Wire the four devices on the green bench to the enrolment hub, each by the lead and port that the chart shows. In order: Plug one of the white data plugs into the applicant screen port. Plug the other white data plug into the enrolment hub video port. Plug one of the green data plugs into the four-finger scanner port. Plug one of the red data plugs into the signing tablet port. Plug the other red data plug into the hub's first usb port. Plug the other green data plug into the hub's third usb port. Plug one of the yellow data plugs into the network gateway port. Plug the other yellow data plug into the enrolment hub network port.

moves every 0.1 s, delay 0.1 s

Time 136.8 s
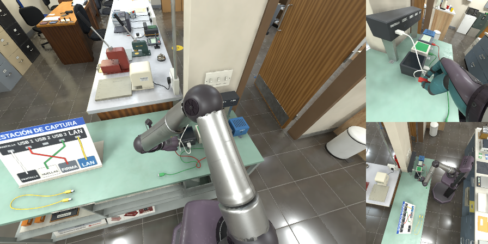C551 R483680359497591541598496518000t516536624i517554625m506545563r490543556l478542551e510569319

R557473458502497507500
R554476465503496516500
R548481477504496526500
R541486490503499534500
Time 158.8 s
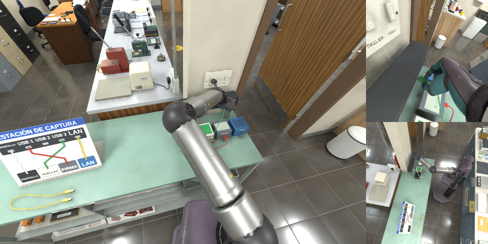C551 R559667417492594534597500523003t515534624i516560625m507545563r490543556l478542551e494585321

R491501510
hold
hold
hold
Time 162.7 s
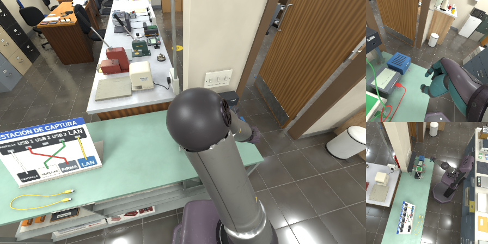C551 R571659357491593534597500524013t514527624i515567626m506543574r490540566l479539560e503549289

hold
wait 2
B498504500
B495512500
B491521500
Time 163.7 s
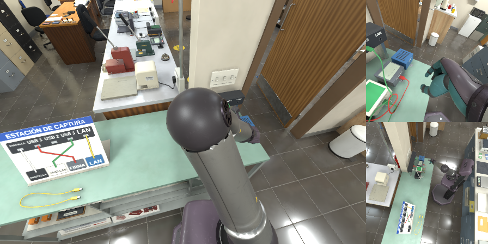C551 R571659357491594534597500524013t514527624i515567626m506543574r490540566l479539560e503549289

B476556500
B475560501
B474563501
B472565500
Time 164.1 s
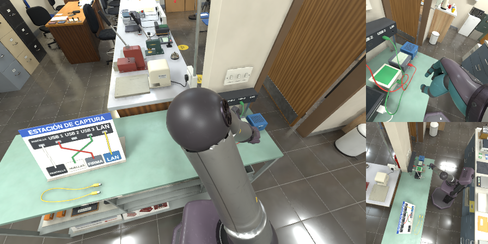C551 R571659357491594534597500524013t514527624i515567626m506543574r490540566l479539560e503549289

B472566500
B472566500
B473565500
B474562500
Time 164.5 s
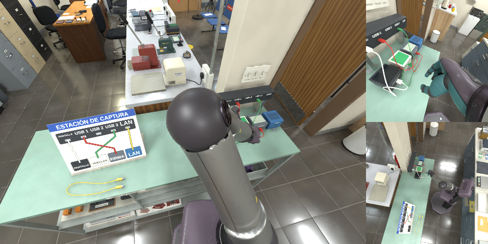C551 R572659357491594534597500524013t514527624i515567626m506543574r490540566l479539560e504549289

B475558500
B477553500
B480548500
B483541501
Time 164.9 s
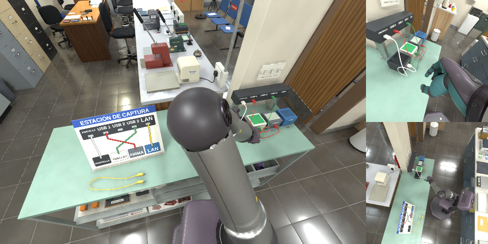C551 R572659357491594534597500524013t514527624i515567626m506543574r490540566l479539560e504549289

B486534501
B489526500
B493517500
B496508500
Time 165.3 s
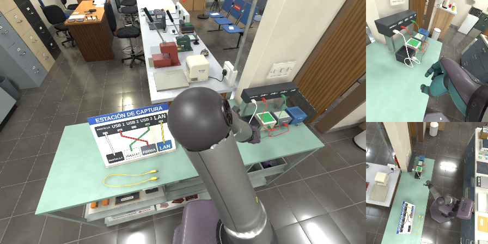C551 R572659357492594534597500524013t514527624i515567626m506543574r490540566l479539560e505549289

hold
hold
hold
hold
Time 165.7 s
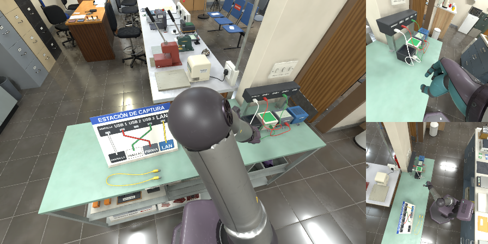C551 R572659357491594534597500524013t514527624i515567626m506543574r490540566l479539560e504549289

hold
hold
hold
R498499498496495499500t501499501
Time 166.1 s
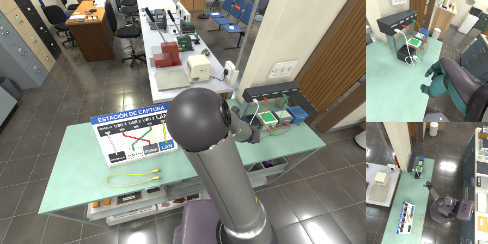C551 R571659357491594534597500524013t514527624i515567626m506543574r490540566l479539560e503549289

R494498498491489498500
R488497498485481497500
R484496497480475496500
R481497496477472495500
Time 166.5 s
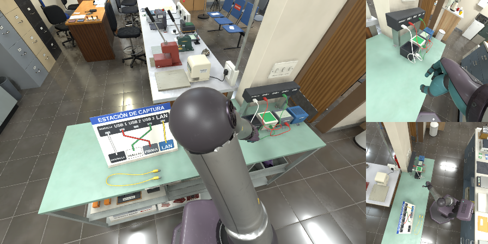C551 R569658357490597522593501538014t515526625i515567626m506543574r490540566l479539560e505548288

R479498496476470495500
R476500496475469495500
R475501496475468496500
R473502495476468496500
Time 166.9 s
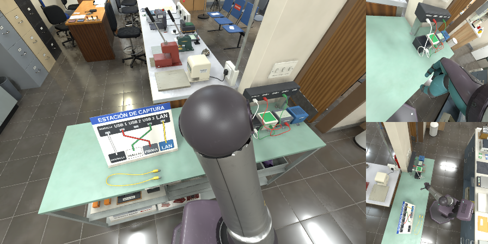C551 R561658354494599490574511566014t515526625i515567626m506543574r490540566l479539560e509544285

R472503494476468496500
R470505493476468497500
R469507493476468497500
R468508492477468498500
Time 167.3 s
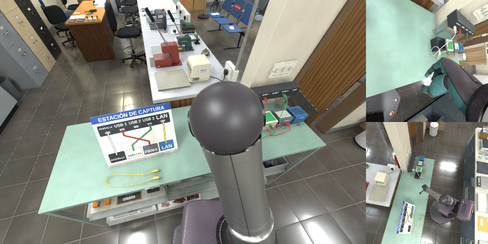C551 R552660351509592463546530584014t515526625i515567626m506543574r490540566l479539560e512543285

R467508491477467498500
R466509491477467499500
R466510490477467499500
R465511489477467500500
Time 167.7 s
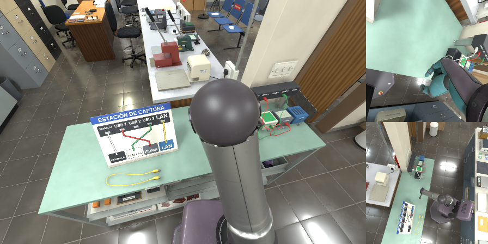C551 R541662348530579446514552584014t515526625i515567626m506543574r490540566l479539560e513545289

R464512488477467501500
R463513488477467501500
R462514487478467502500
R462514487478467502500
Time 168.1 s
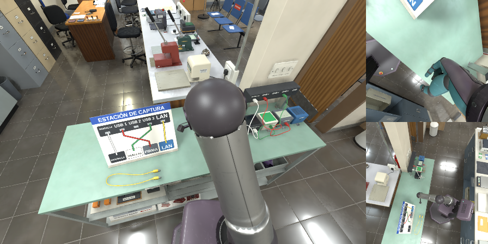C551 R529666344552563443484573566014t515526625i515567626m506543574r490540566l479539560e510548294

R462514486478467503500e485517516
R461515486478467504500
R460515485478467505500
R460516484478467506500
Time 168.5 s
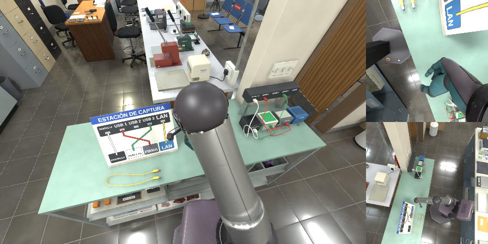C551 R517671340572551452461586534014t515526625i515567626m506543574r490540566l479539560e506554300

R461515484478468506500
R461516484478468507500
R460516484478468507500
R460516483478467508500
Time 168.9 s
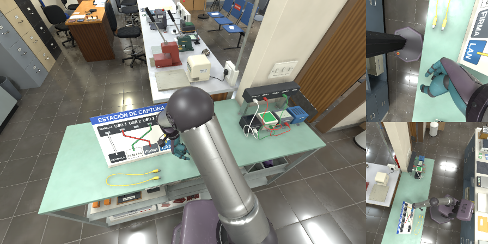C551 R503676336584546470450586493014t515526625i515567626m506543574r490540566l479539560e501560305

R461516483478468509500
R461516483478468510500
R462516484478468511500
R462515484478468512500
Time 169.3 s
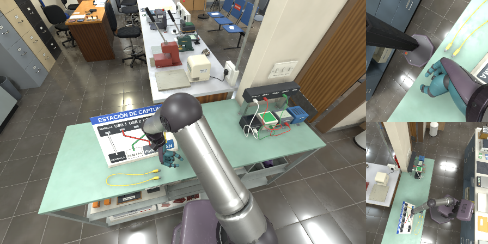C551 R488682330586551494454572447014t515526625i515567626m506543574r490540566l479539560e496570311

R463515484479469512500e485526509
R463515485479470513500e485526508
R464515485479470514500
R465515486478470515500
